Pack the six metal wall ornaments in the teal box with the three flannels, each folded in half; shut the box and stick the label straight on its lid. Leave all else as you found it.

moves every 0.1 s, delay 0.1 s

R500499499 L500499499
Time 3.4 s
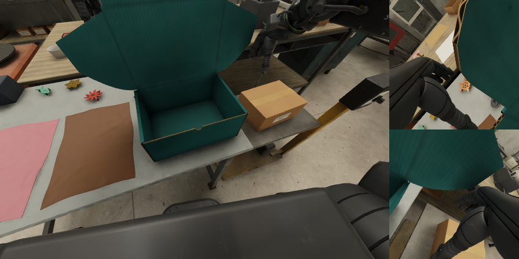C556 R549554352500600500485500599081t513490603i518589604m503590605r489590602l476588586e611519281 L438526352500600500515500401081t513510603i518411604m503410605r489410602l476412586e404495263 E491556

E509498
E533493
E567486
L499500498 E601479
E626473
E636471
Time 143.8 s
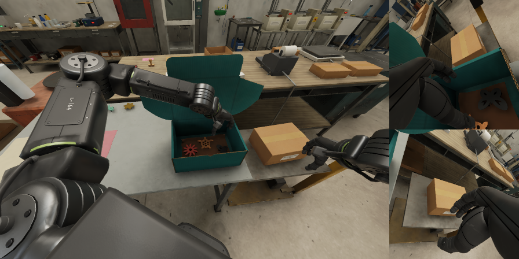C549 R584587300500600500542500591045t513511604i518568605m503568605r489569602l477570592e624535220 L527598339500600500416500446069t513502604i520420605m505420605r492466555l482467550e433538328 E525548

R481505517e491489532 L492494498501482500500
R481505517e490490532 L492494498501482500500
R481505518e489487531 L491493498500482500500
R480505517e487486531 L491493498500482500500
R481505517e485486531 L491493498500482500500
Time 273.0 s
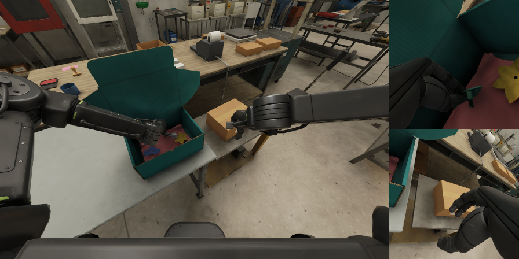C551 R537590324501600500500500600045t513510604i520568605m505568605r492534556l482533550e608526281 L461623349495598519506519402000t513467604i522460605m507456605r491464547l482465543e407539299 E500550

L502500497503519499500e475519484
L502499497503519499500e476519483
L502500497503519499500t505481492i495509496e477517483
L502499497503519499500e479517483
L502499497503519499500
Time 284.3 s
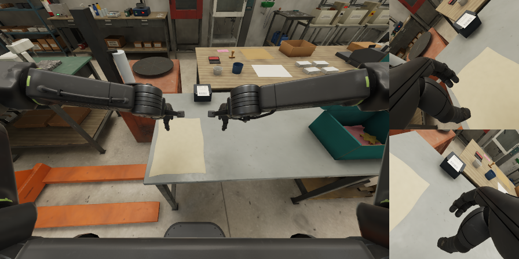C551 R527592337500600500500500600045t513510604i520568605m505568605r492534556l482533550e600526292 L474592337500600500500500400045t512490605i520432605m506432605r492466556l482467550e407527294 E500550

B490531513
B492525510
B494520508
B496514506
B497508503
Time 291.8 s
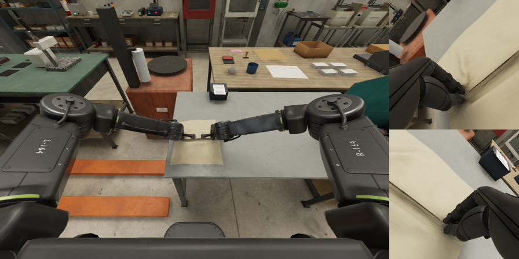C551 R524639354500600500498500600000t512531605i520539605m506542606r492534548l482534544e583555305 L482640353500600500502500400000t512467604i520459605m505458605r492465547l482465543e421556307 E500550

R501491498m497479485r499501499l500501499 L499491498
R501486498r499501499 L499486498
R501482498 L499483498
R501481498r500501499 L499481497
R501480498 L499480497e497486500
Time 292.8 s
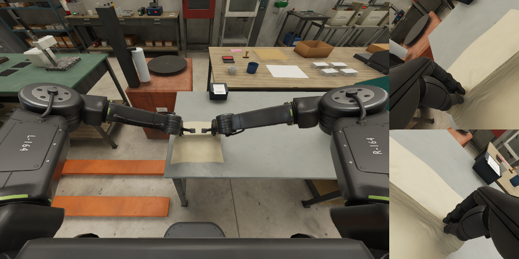C551 R524628353500600500499500600000t513532605i521540605m505540605r492536547l482535543e586547303 L481628352500600500502500400000t512467604i520459605m505458605r491464547l482465542e418548305 E500550

R501468490 L499468491
R501466489 L500466489
R501465488 L500465489
R500464488 L500464489e494478494
R500465488 L499465489500501500500e493478493
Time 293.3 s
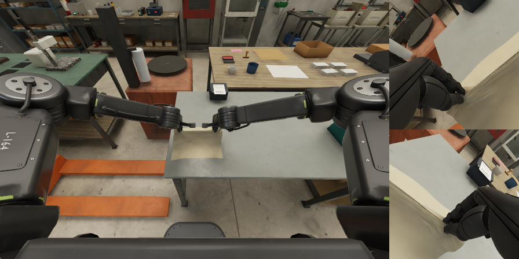C551 R524616349500600500499500600000t513532605i521540605m505540605r492536547l482535543e590539300 L481616349500600500502500400000t512467604i520459605m505458605r491464547l482465542e415540303 E500550

R500464488 L499464489e495478493
R500464487500501500500 L499465488e494478492
R501464487 L499464488
R501465487 L499465488
R501464488 L500464489
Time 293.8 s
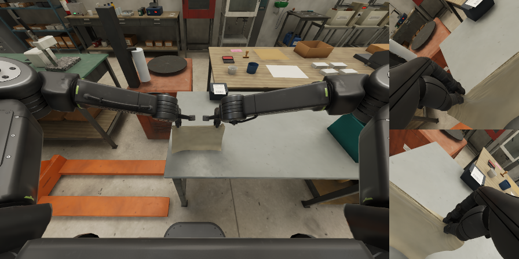C551 R524602345500600501499499600000t513532605i521540605m505540605r492536547l482535543e593531297 L481602345500600500501500400000t512467604i520459605m505458605r491464547l482465542e412531300 E500550

R500463489 L499463490
R500462489 L499462490e495479490
R500462489 L499462489e498473488
R500461489e502478489 L499462489500501500500e500468486
R500461490e500473487 L500461489e500470486
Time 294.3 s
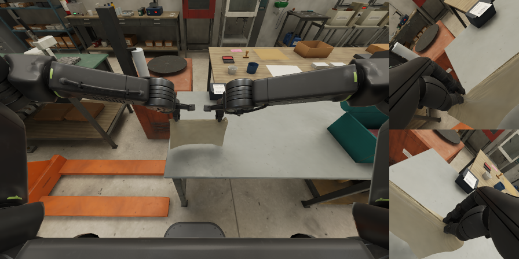C551 R524588341500600501500499600000t513532605i521540605m505540605r492536547l482535543e595524293 L481588341501600500501500400000t512467604i520459605m505458605r491464547l482465542e411522296 E500550

R500460490e498469485 L500461490e499474486
R500461490e498470484 L499460490e500474484
R500460490500501500500e497470483 L499461490e501472482
R500461490e497471482 L499461490e501474483
R500463490e497475484 L500464491e500478485
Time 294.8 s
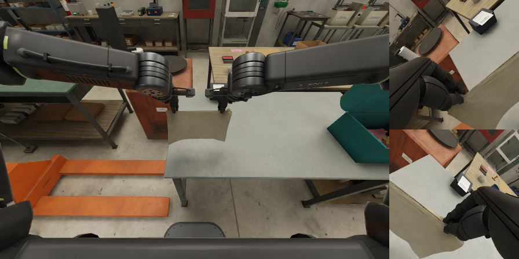C551 R524575338500600501500499600000t513532605i521540605m505540605r492536547l482535543e594515288 L481575338501600500500500400000t512467604i520459605m505458605r491464547l482465542e410513291 E500550

R500468491e498481487 L500468492e501480485
R500475493 L499475493e502482487
R500482495 L499482495e503485489
Le502490493
L500494498500501501500
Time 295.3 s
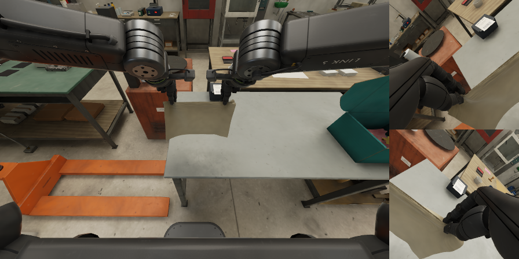C551 R524563335500600500500500600000t513532605i521540605m505540605r492536547l482535543e594507282 L481563335501600500500500400000t512467604i520459605m505458605r491464547l482465542e411505284 E500550

hold
hold
R501499499 L500500499500500500500
hold
hold
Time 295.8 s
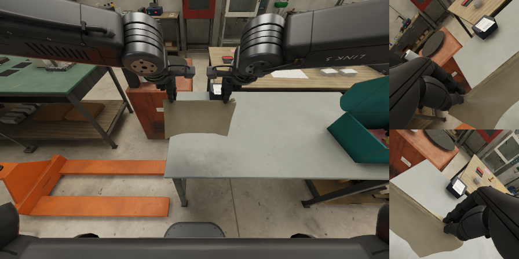C551 R524562335500600500500500600000t513532605i521540605m505540605r492536547l482535543e594507282 L481562335500600500500500400000t512467604i520459605m505458605r491464547l482465542e411504284 E500550

hold
hold
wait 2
B500498500
B500493500
B500488500
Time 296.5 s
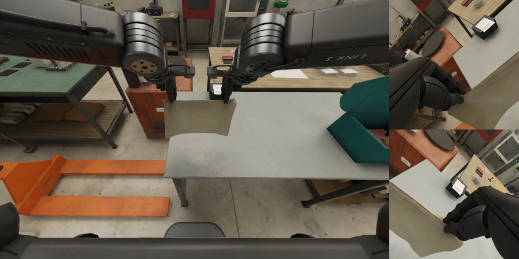C551 R524562335500600500500500600000t513532605i521540605m505540605r492536547l482535543e595507282 L481562335500600500500500400000t512467604i520459605m505458605r491464547l482465542e412504284 E500550

B500483500
B500478500
B500473500
B500468500
B500464499
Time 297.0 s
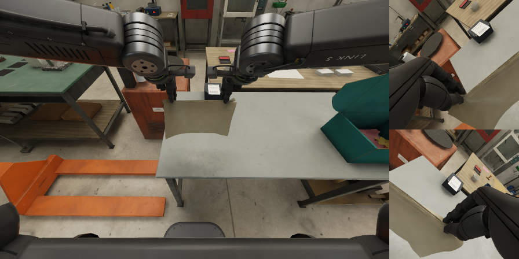C551 R524562335500600500500500600000t513532605i521540605m505540605r492536547l482535543e595507282 L481562335500600500500500400000t512467604i520459605m505458605r491464547l482465542e412504284 E500550

B500460499
B500456499
B500451500
B500447500
B500444500
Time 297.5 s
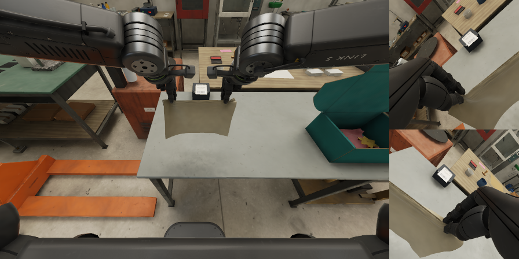C551 R524562335500600500500500600000t513532605i521540605m505540605r492536547l482535543e595507282 L481562335500600500500500400000t512467604i520459605m505458605r491464547l482465542e412504284 E500550

B500441499
B499438499
B499435500
B500433500
B500431500
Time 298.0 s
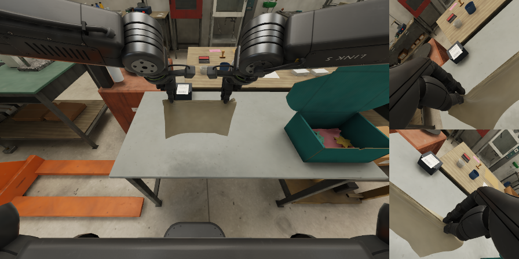C551 R524562335500600500500500600000t513532605i521540605m505540605r492536547l482535543e591507282 L481562335500600500500500400000t512467604i520459605m505458605r491464547l482465542e408504284 E500550

B500429499
B500427499
L500500498 B500426499
B500425500
B500425500
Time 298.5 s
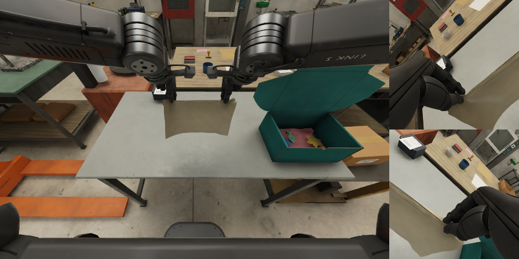C551 R524562335500600500500500600000t513532605i521540605m505540605r492536547l482535543e590507282 L481562335500600500500500400000t512467604i520459605m505458605r491464547l482465542e407504284 E500550

B500425499
B499426499
B500426499
B500427500
B500428499
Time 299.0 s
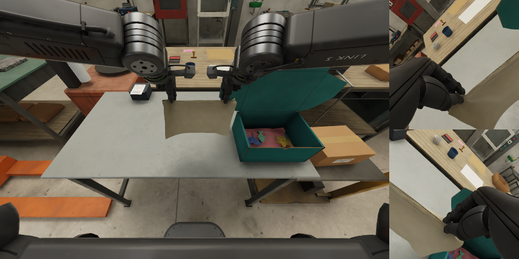C551 R524562335500600500500500600000t513532605i521540605m505540605r492536547l482535543e590507282 L481562335500600500500500400000t512467604i520459605m505458605r491464547l482465542e407504284 E500550

B499430499
B500432499
B500434500
B500436500
B500439500
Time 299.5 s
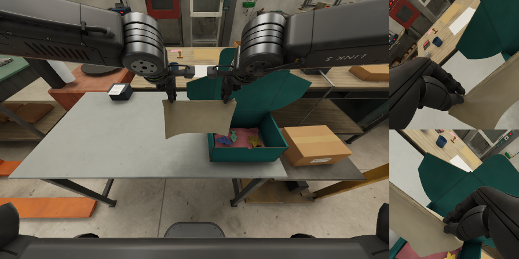C551 R524562335500600500500500600000t513532605i521540605m505540605r492536547l482535543e591507282 L481562335500600500500500400000t512467604i520459605m505458605r491464547l482465542e407504284 E500550

B500443500
B500446499
B500450499
B500454500
B500458500
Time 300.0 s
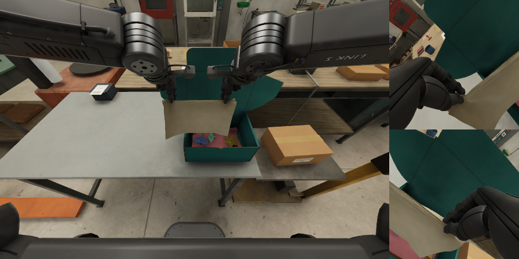C551 R524562335500600500500500600000t513532605i521540605m505540605r492536547l482535543e593507282 L481562335500600500500500400000t512467604i520459605m505458605r491464547l482465542e410504284 E500550

B500462500
B500466499
B500471500
B500476500
B500481500
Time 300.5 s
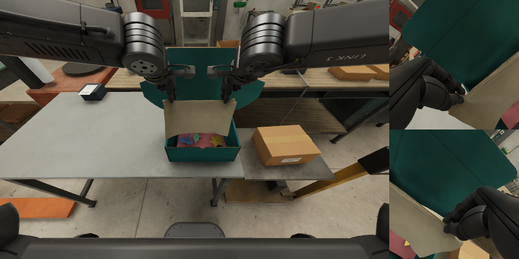C551 R524562335500600500500500600000t513532605i521540605m505540605r492536547l482535543e593507282 L481562335500600500500500400000t512467604i520459605m505458605r491464547l482465542e410504284 E500550

B500486500
B500491500
hold
hold
hold
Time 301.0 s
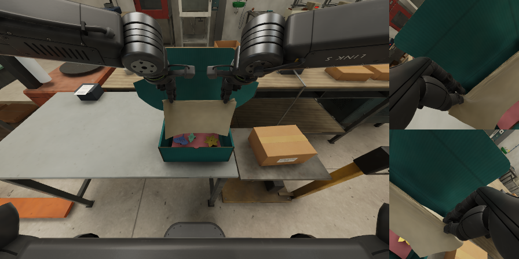C551 R524562335500600500500500600000t513532605i521540605m505540605r492536547l482535543e594507282 L481562335500600500500500400000t512467604i520459605m505458605r491464547l482465542e411504284 E500550

hold
L500499499
hold
R501500499 L501500499
R500502501 L500503500
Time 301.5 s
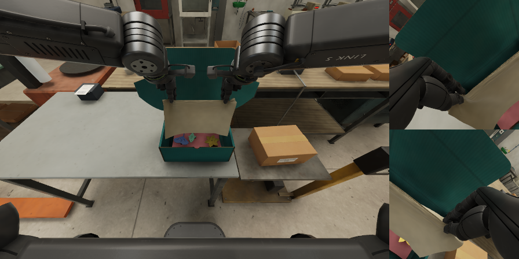C551 R524562335500600500500500600000t513532605i521540605m505540605r492536547l482535543e594507282 L481562335500600500500500400000t512467604i520459605m505458605r491464547l482465542e411504284 E500550

R499506503 L499507502
R499511506 L498512505
R499517508500499500500 L499518507500499500500
R499523509 L499523508
R499527506 L499527505
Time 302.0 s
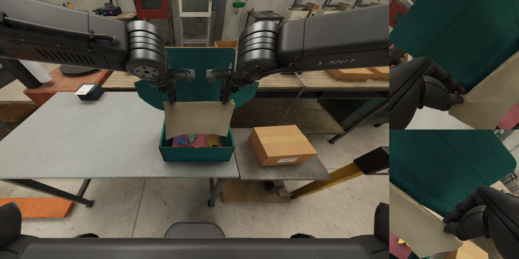C551 R524566337500600500500500600000t513532605i521540605m505540605r492536547l482535543e594508284 L481566337500600500500500400000t512467604i520459605m505458605r491464547l482465542e411505285 E500550

R500529502 L499529501
R500529496 L499530495e502509509
R500528490 L500528490
R500526485 L500526485
R500525481 L500525481
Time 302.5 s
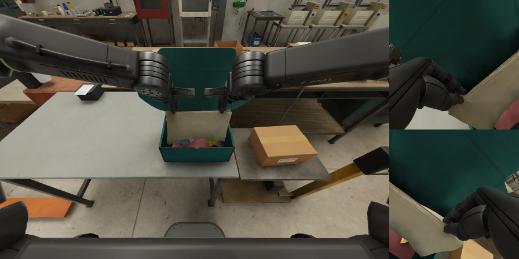C551 R524577337500600500500500600000t513532605i521540605m505540605r492536547l482535543e593512287 L481577337500600500501500400000t512467604i520459605m505458605r491464547l482465542e412509289 E500550

R500524479 L500523479
R500523478e499505503 L499523478
R500522478 L499522478
R500522480 L500522480
R500521482 L500521482e504506506
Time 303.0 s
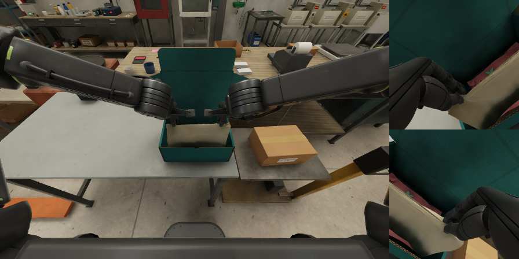C551 R524587329500600501500499600000t513532605i521540605m505540605r492536547l482535543e593515289 L481587328500600500501500400000t512467604i520459605m505458605r491464547l482465542e412512291 E500550

R501521485 L500521485
R501519489 L500520489
R500518492 L500518492
R500517496 L500517496
R500516500 L499516500
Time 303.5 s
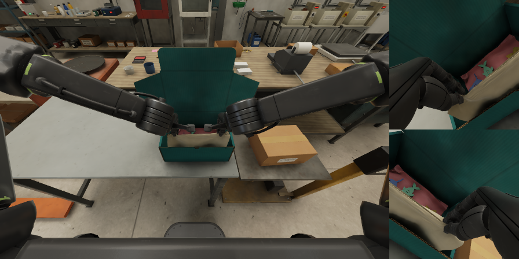C551 R524594325500600500500500600000t513532605i521540605m505540605r492536547l482535543e593518291 L481594325500600500501500400000t512467604i520459605m505458605r491464547l482465542e414514294 E500550

R500515504 L499514504
R500513509501500500500 L499513508501500500500
R500512511 L499512511
R500511513 L500511513502500500500
R500511514502500500500 L500511514
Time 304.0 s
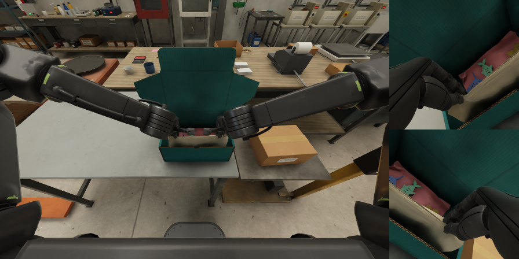C551 R524599328500600501500499600000t513532605i521540605m505540605r492536547l482535543e592522294 L481600327500600501501501400000t512467604i520459605m505458605r491464547l482465542e415518296 E500550

R500511515 L500511515502500500500e504507506
R500512515502500500500 L500513515502500500500
R501513516502500500500 L499513516
R501514516503500500500 L499514516503500500500
R500514516 L499514516
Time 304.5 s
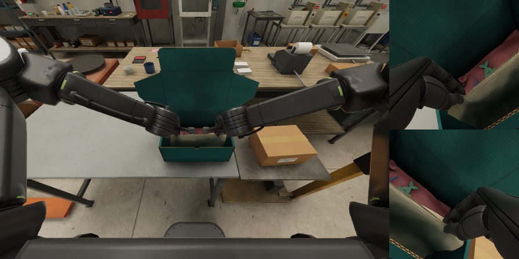C551 R524604334500600503500497600000t513532605i521540605m505540605r492536547l482535543e590525296 L481604334500600503501503400000t512467604i520459605m505458605r491464547l482465542e416522299 E500550

R500514516503500500500 L499514516503500500500
R500514516503500500500 L500514516503500500500
R501514517503500500500 L500514517503500500500e500520507
R500515516503500500500 L500515517503500500500e498524507
R500515517503500500500 L499514517503500500500
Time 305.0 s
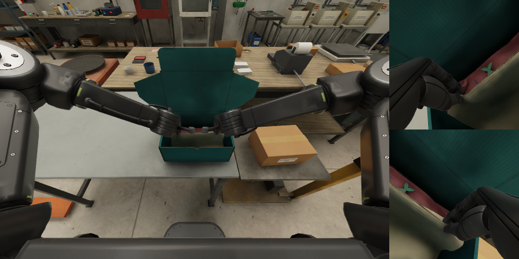C551 R524611341500600506500494600000t513532605i521540605m505540605r492536547l482535543e588531299 L481611341500600506501506400000t512467604i520459605m505458605r491464547l482465542e417529302 E500550

R500515517503500500500 L499515517503500500500
R500514517503500500500 L499514516503500500500
R501514516504500500500e493509506 L500514516504500500500
R501513516504500500500e492510506 L500513517504500500500e501521505
R500513516504500500500 L500514517504500500500e498525504
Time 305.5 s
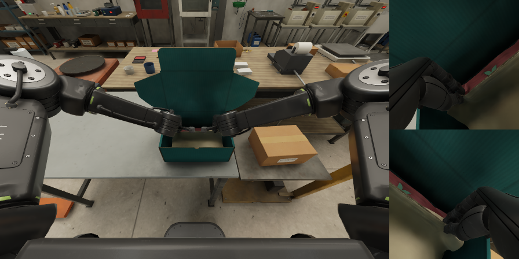C551 R523616348500600510500490600000t513532605i521540605m505540605r492536547l482535543e586535301 L481616347500600510501510400000t512467604i520459605m505458605r491464547l482465542e418534303 E500550

R500513517504500500500 L499514517504500500500e500524504
R500514518504500500500 L498514517505500500500
R500514517505500500500 L499513517505500500500
R500514517505500500500 L500513517505500500500
R501514516505500500500 L500513517504500500500
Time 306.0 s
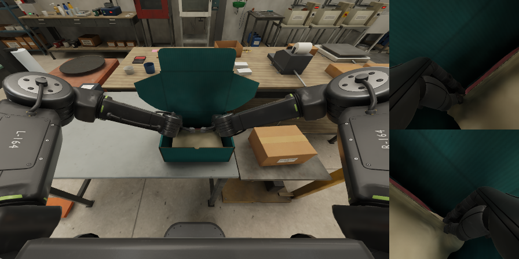C551 R523623355500599516500484599000t513532605i521540605m505540605r492536547l482535543e583540304 L481623355500599515501515401000t512467604i520459605m505458605r491464547l482465542e419544305 E500550

R501513516504500500500 L499513516504500500500
R501513515504500500500 L499514515504501499500
R500513512 L499513512
R500513509 L499512509503500500500
R500511505502500500500 L500511505
